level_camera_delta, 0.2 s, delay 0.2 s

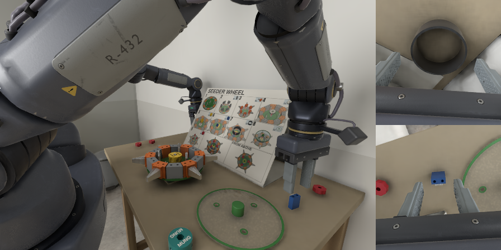R 252 236 363, 0 100 0, -93 0 -37, 44. L 57 235 928, 11 99 -6, 47 1 88, 110. Base. Camera 300, 0 24 97, 100 2 0

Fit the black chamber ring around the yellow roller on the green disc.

R500514500 L500500500 B500500500
